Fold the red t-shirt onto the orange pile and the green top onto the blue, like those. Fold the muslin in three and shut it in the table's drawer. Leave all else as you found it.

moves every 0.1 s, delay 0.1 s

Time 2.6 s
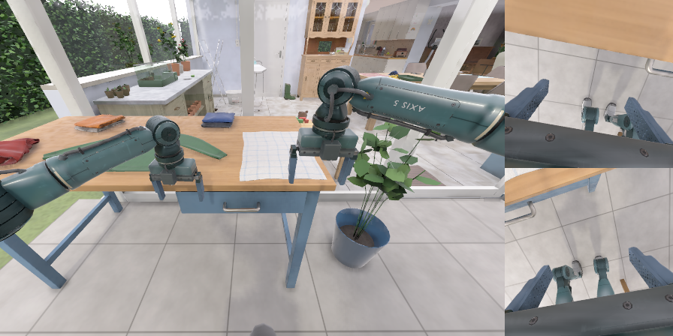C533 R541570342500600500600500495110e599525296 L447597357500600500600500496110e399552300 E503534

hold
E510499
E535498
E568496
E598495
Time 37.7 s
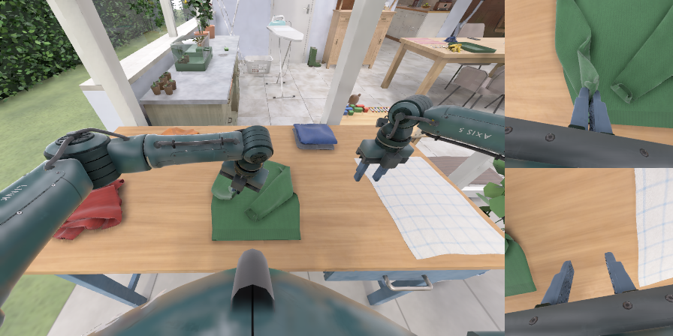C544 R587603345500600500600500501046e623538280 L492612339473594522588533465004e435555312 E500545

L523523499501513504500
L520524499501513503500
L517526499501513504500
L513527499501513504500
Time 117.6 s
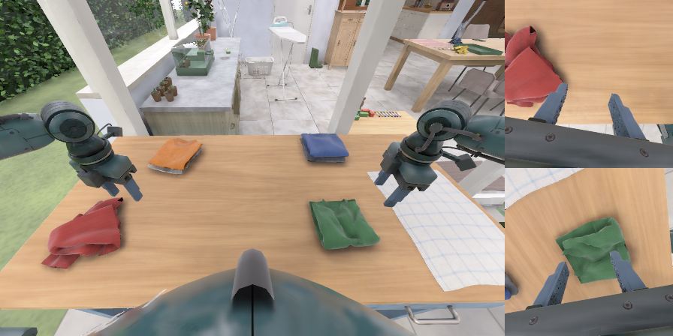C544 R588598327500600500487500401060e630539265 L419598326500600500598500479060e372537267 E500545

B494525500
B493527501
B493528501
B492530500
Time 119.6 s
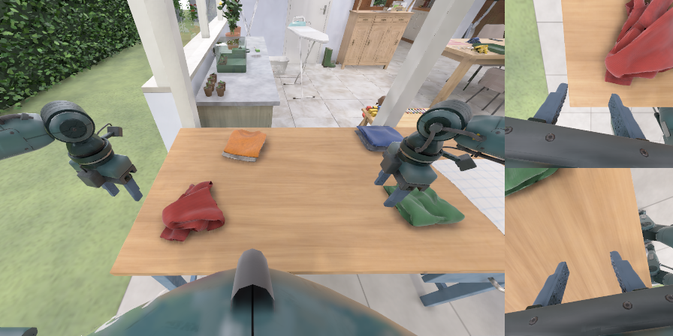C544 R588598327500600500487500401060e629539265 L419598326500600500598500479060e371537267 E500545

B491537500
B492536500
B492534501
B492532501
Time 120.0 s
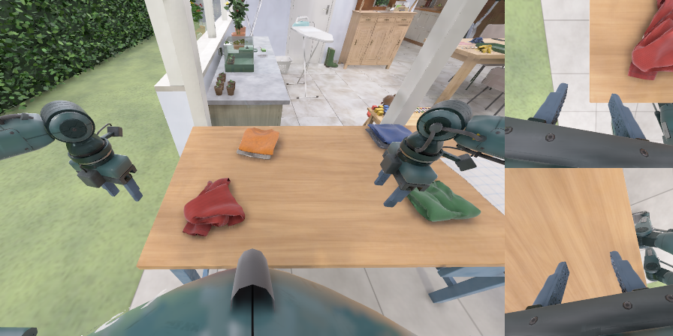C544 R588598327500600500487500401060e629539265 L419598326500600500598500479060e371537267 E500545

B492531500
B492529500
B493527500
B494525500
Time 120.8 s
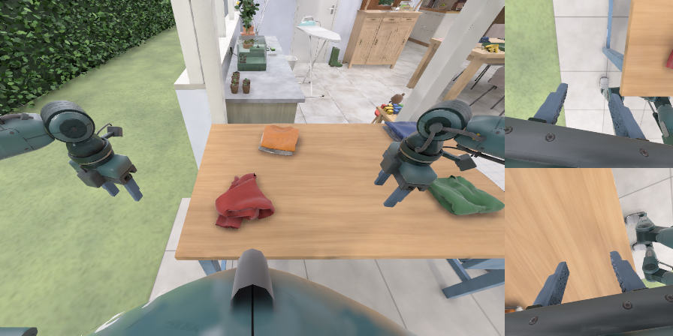C544 R588598327500600500487500401060e630539265 L419598326500600500598500479060e372537267 E500545

B497513500
B497511500
B498509500
B498506500
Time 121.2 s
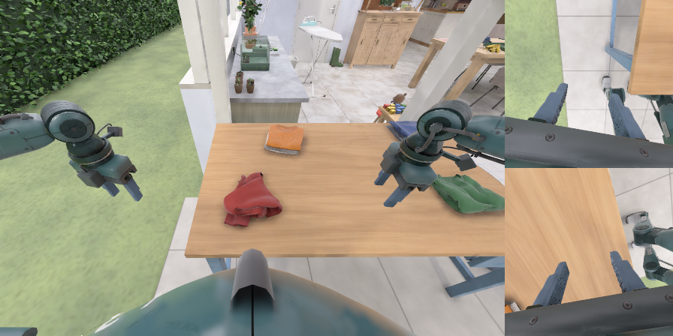C544 R588598327500600500487500401060e631539265 L419598326500600500598500479060e372537267 E500545

hold
hold
hold
hold
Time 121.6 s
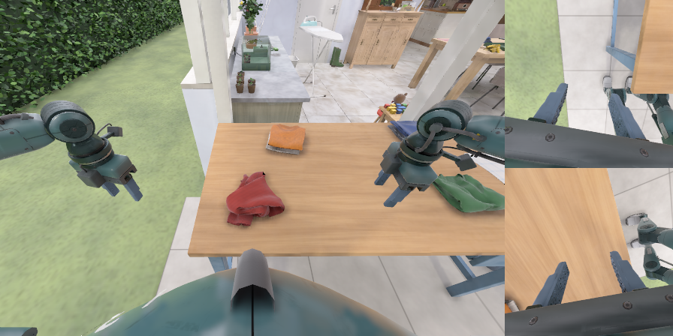C544 R588598327500600500487500401060e631539266 L419598326500600500598500479060e373537267 E500545

hold
hold
hold
R497502502499507501497 L503500504
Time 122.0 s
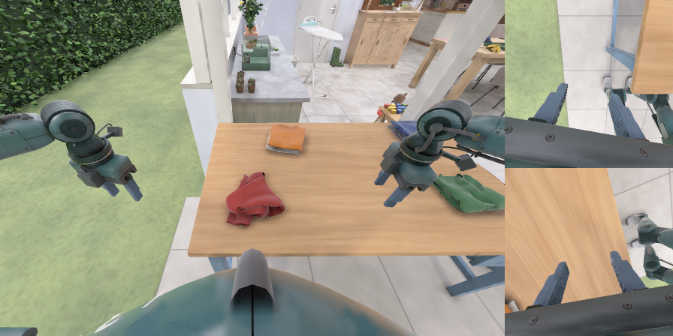C544 R588598327500600500487500401060e631539265 L419598326500600500598500479060e373537267 E500545

R493504503498515502500 L506501508500500500497
R492505504498518502500 L508502509
R492505504499518502497 L507501509
R492505504499518502500 L507501509
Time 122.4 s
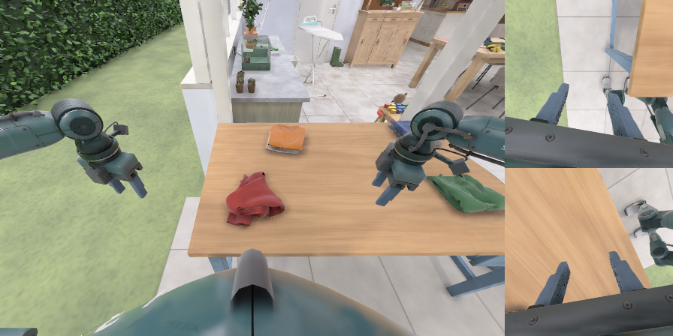C544 R585600328496600498464497407054e630540268 L422599329500600500598500479057e375537272 E500545

R492505504498518502500 L507501509
R492504504498517502500 L508501509
R492504504498517502497 L507501509500500500496
R492505504498518502500 L507501509
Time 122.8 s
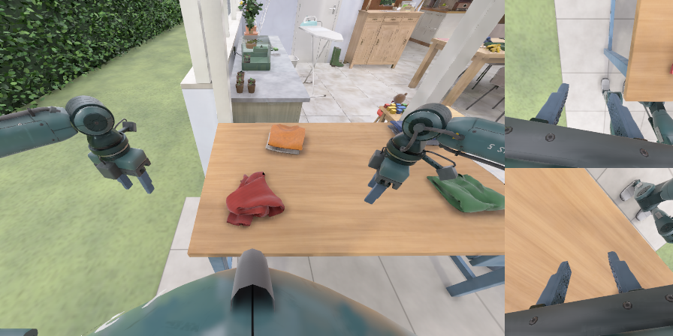C544 R582602330493600496441493420051e628541271 L425599333500600500598500479053e377537276 E500545

R492505504498518503500 L507501509
R492504504499518503500 L507501509
R492504504499517502496 L507501509
R492504504498517502500 L507501509
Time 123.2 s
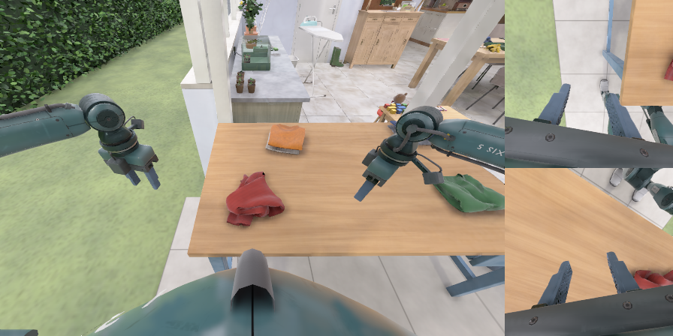C544 R578604332489599497422489439047e627542273 L428600337500600500598500479053e380537280 E500545

R492505505498518502500 L507501510500500500496
R492505505498518502500e498499504 L507501510
R492504505498517502496 L508501509500500500496
R493504505499517502500 L507501509
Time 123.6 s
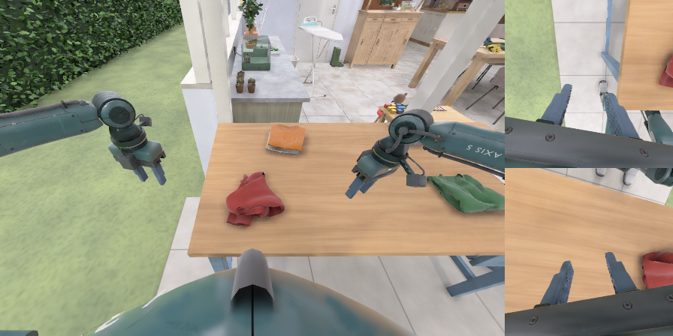C544 R575606334485599497409485462043e626543275 L431600341500600500598500479047e383538285 E500545

R493505504498518502500 L507501509
R492505504498518502500 L507501509
R491504505499517503497 L508501509
R492504505499517503500 L507501509
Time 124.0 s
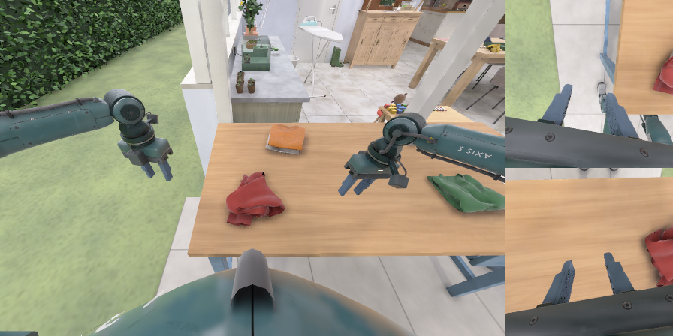C544 R571608336481598499403481488040e625544276 L434601345500600500598500479047e386538289 E500545

R493505504498518502500 L507501509500500500497
R491506504496517502500 L507501508
R490507504494517503500 L508501507
R489508503494517504500 L508501507
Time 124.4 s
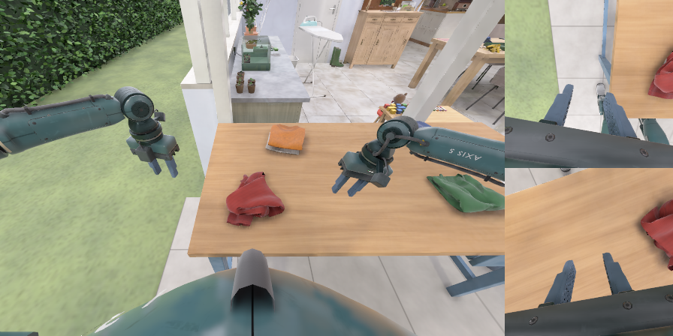C544 R567611338477597499404478515040e624546279 L438601349500600500598500479044e390538292 E500545

R489509503494516504500 L507501507
R489508503494516504500 L507501507
R489507504494516504500 L508501507e507498507
R490508504493516504500e496502505 L508501507e506498507
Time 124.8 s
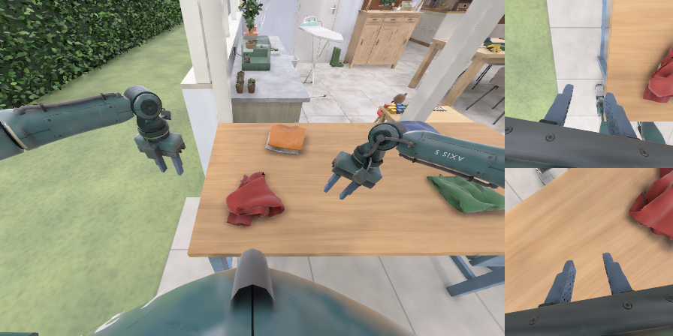C544 R563614339471596497412475540040e622548281 L441602352500600500598500479044e393538295 E500545

R489508504493517504500 L508501507e507499506
R489508504494517504500 L507501506e507500506
R489508504494516504500 L507501507e508500506
R489507504494516504500 L508501507
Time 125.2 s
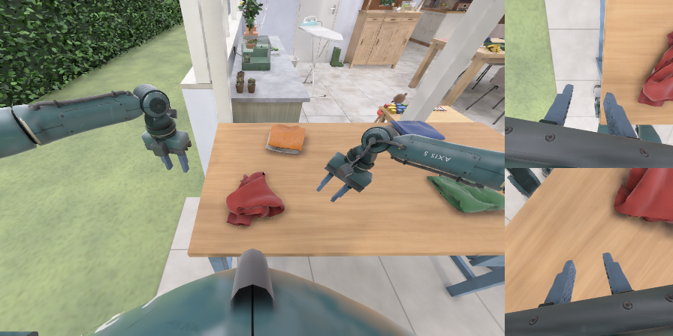C544 R558618341464593495427475563040e619550284 L444602355500600500598500479044e396538298 E500545

R489507504494517504500 L508501507
R490508504494517504500 L508501507
R489508505494516504500 L507501507
R489508504494516504500 L508501507
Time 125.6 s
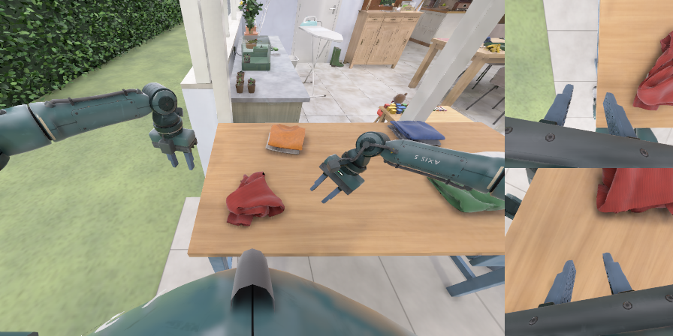C544 R553621343458591497447478582040e618552285 L448602358500600500598500479044e400539301 E500545

R489508504494516504500 L507501507
R490508505494517504500 L508501506
R490508505493517504500 L507501507
R489508504493516504500 L508501507
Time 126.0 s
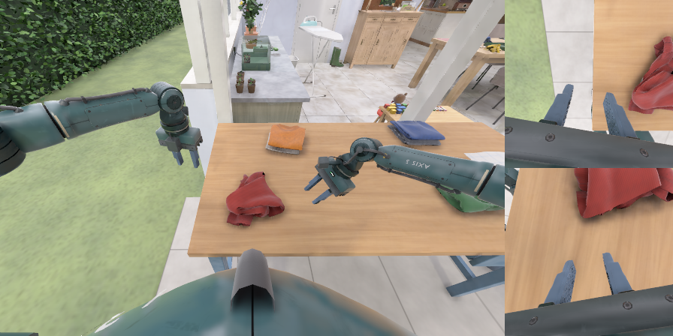C544 R549625345452588499470485594040e616555286 L451603361500600500598500479044e404539303 E500545

R489507504494516504500 L508501507
R490508505494516504500 L508501507
R491507505494515503500 L506501506
R494504503497510502500 L504501504
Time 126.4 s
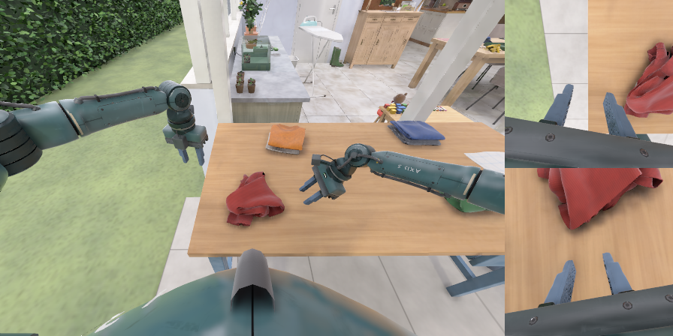C544 R544628347448585503494493600040e614558288 L454603364499600500598500479044e408540306 E500545

hold
hold
hold
R493500500500500500540 L500500500
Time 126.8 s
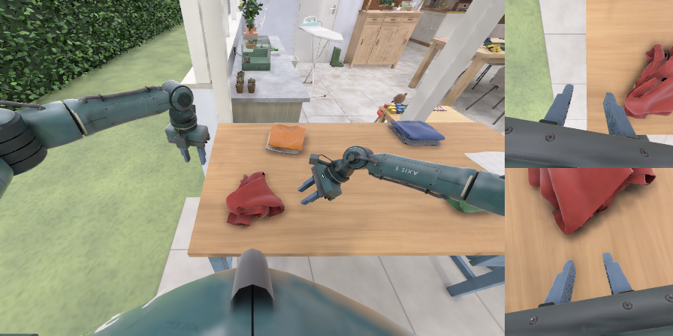C544 R544628347447585504498493600040e614558287 L454603364500600500598500479044e409540306 E500545

R487500500500500500540
R489500501500500500540
R496500501500500500540
R500500500500500500540
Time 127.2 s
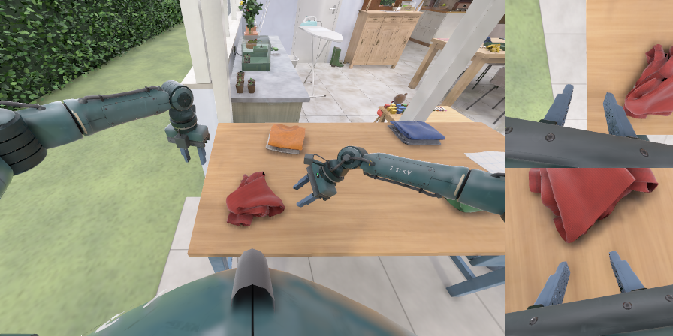C544 R540628347447585504498493600067e613558289 L454603364500600500598500479044e409540306 E500545

R500500500500500500540
R500500500500500500532
hold
hold
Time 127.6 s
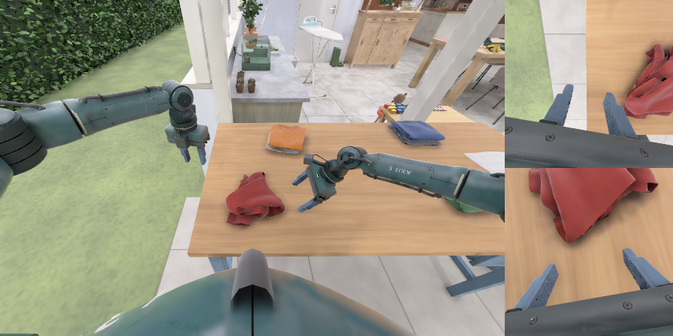C544 R540628347447585504498493600103e613558289 L454603364500600500598500479044e409540306 E500545

hold
hold
R503498502502493498495 L510501494500504500500
R506495503505487496489 L521502487500509500497
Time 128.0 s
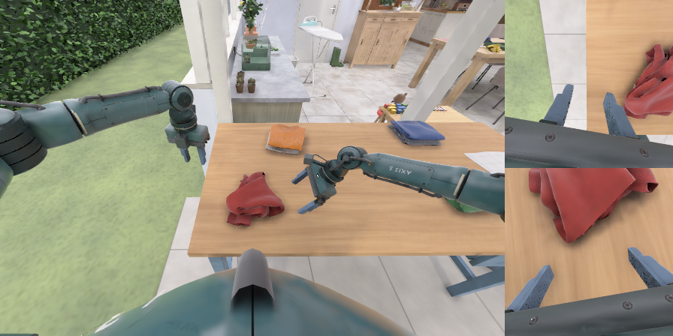C544 R540628347448585503494492600108e612558289 L456603363500600500597500477044e409540306 E500545

R507494504507485496500 L526502484500511500500
R508495503506484496494 L525501485500510499500e507498504
R508495503506484495500 L524502485500510499500
R507495504506485495494 L524502485500510500500
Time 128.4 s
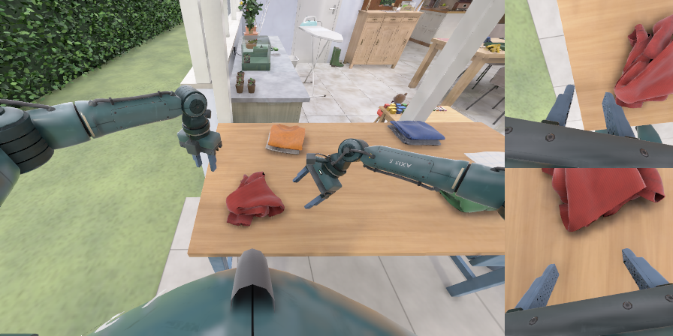C544 R544626349453588500470484594093e612556291 L467604357500600500592500462041e411540307 E500545

R507495504506485496500 L525502485500510500500
R508495504506485496495 L525502485500510500496
R508495504507485496500e498492505 L525502485500511500500
R507494504507485496495 L525502485499511500500
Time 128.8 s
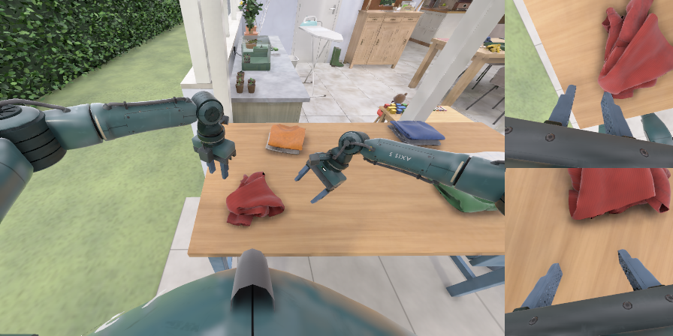C544 R547623351459591498448478583082e611554292 L478605350500600500585500447037e416540309 E500545

R507494504506485495500 L524502485499510500500
R508495504506485495494 L524502485500510500497
R508495505506485496500 L524502485500510500500e515497505
R508495504506485496495 L525502485500510500500
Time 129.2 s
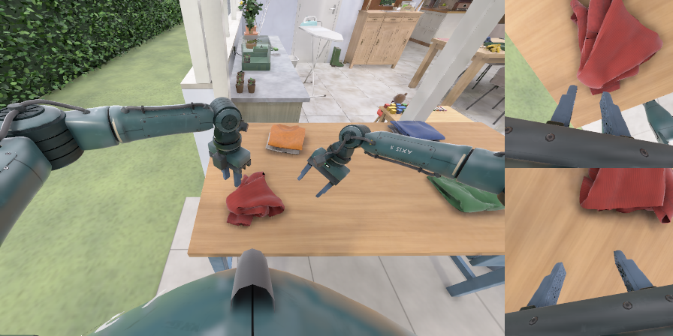C544 R550621352466594498429475566071e610552293 L488606344500600500576500435034e422540311 E500545

R507495505507485496500 L525501485500510500500
R507495504506485495495 L524502485500510500500
R508494504506485495500 L524502485500510499500
R508494505506484496496 L524503486500510499497
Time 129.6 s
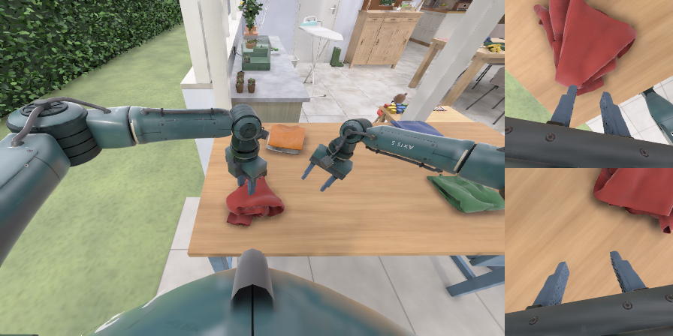C544 R554619354472596500415475546060e610550294 L499607337500600500565500424034e429541313 E500545

R507495504504485495500 L520505491500508500500
R505497504503485495497 L515507496500506500500
R505497503502485494500 L512508499500506500500
R505496503502485494497 L512509499500506500500
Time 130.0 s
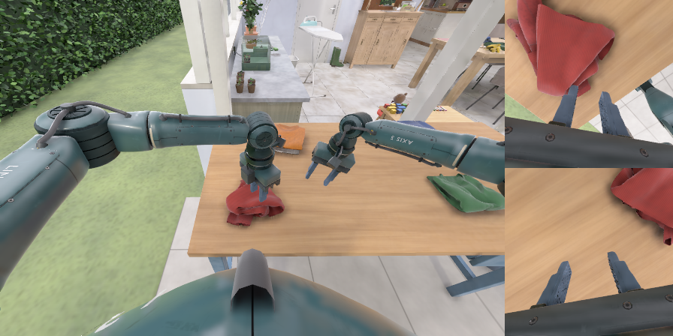C544 R556617356479598499405480523054e609548296 L506609335500600500557500417031e435543314 E500545

R505496503502485494500 L513509498500506500500
R506497504502485494496 L513508498500506500500
R506497504502485494500 L513508499500506500500
R505496504502485495497 L513509499500505500500
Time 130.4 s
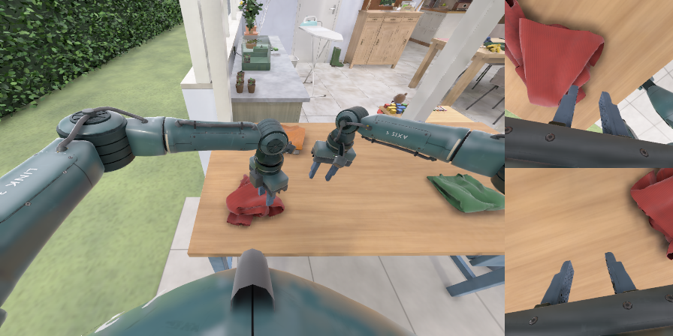C544 R559615358489599499401489500047e606546298 L512613334500600500549500413031e441545314 E500545

R505496503501485495500 L513509499500505500500
R505497504501485494497 L513508498500506499500
R506497504502485494500 L513508499500506499500
R505496504502485495500 L511509499500505500500
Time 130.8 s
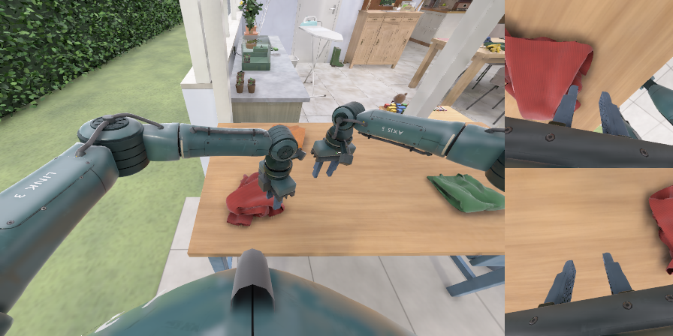C544 R561614359497600499403497478041e604545299 L518617333500600500541499409031e447548314 E500545

R502499503501485497500 L507512499e509503499
R499502503501485499496 L503516499500501500500
R497503503500485499500 L501517500
R497503503500486500500 L500516500
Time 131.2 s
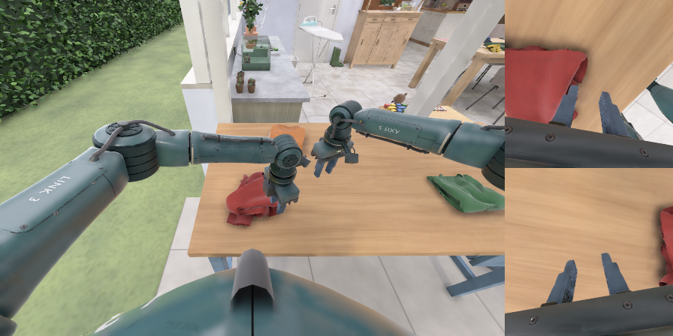C544 R561614361500600500410500456037e603545300 L520623333500600499539499408031e450551313 E500545

R498502502500491500500 L499510500
hold
hold
hold
L501505500
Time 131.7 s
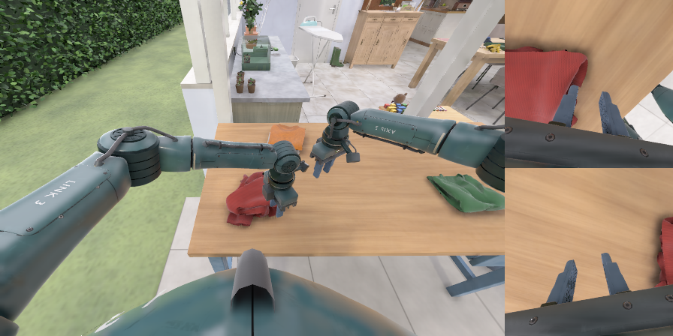C544 R561615361500600500414500449037e602545301 L519626333500600500539500408031e450552313 E500545

L502510501
L502513501
L501512501
L501512500
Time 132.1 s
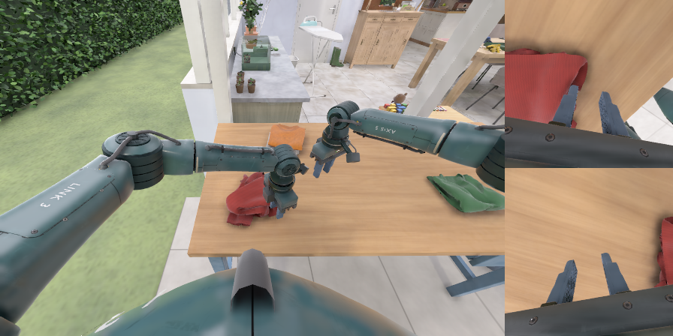C544 R561615361500600500414500449037e602545301 L520630333500600499539499408031e451555312 E500545

L501511501
L500508503
L499504505
L498502505
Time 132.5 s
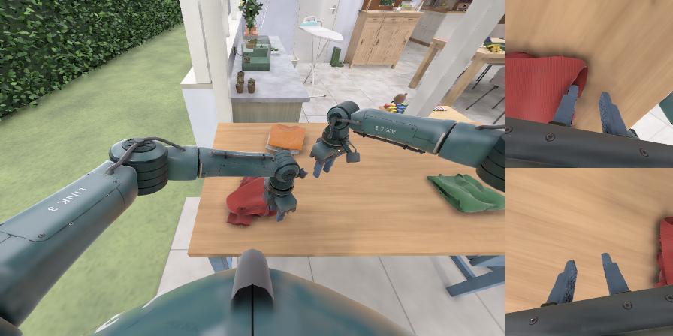C544 R561615361500600500414500449037e602545301 L520634334500600499539500408031e452557312 E500545

L498501505
L497501506
L498502506
L499503503
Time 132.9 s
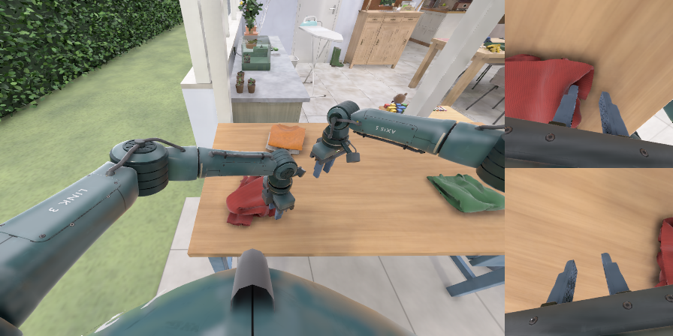C544 R561615361500600500414500449037e602545301 L519635337500600499539500408031e452558312 E500545

L500505501
L500506500
L500506500
L500505500
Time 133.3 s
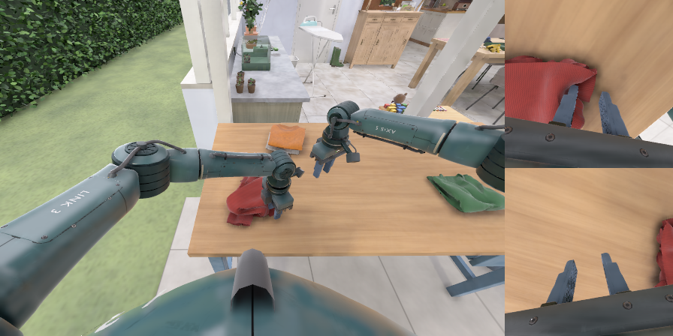C544 R561615361500600500414500449037e602545301 L519637337500600499539499408031e453559311 E500545

L500505500
hold
hold
hold
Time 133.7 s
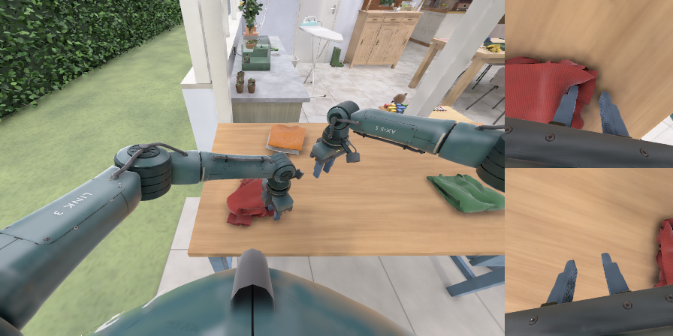C544 R561615361500600500414500449037e602545301 L519638337500600500539500408031e453560311 E500545

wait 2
L499501501500500500495
L499501502500500500490
hold
L499501502500500500485
L499501503
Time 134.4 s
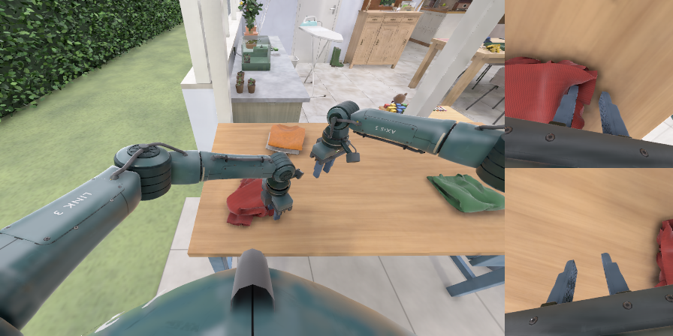C544 R561615361500600500414500449037e602545301 L519638338500600500539500408029e453560311 E500545

L499501503500500500482
L499501501
L499501501500500500496
L499501502
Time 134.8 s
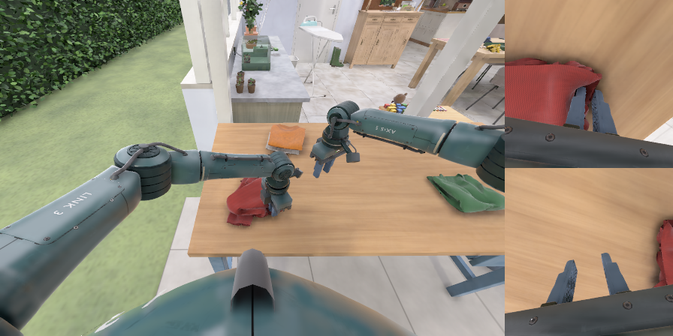C544 R561615361500600500414500449037e602545301 L518638339500600500539500408005e453560311 E500545

L499501502500500500495
L499501502
L499501502
hold
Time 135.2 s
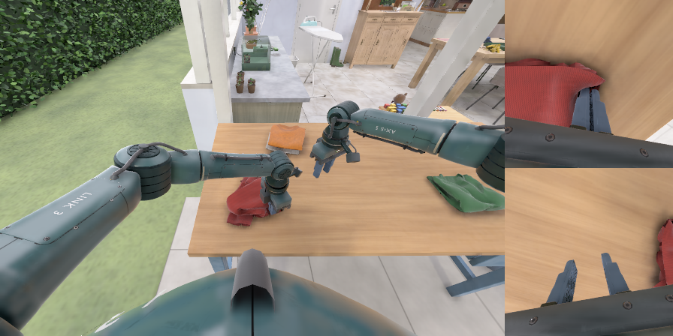C544 R561615361500600500414500449037e602545301 L518638340500600500539500408002e453560311 E500545

hold
hold
L501494497e498493502
L502487494
L503482493
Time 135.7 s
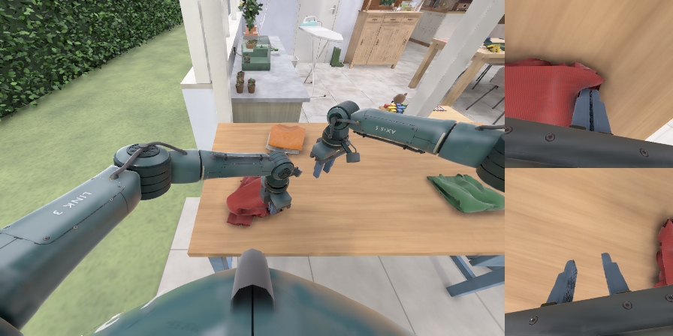C544 R561614361500600500414500449037e602545301 L518636339500600500539501408002e452557312 E500545

L503482493
L501481496
L499481498
L499481500
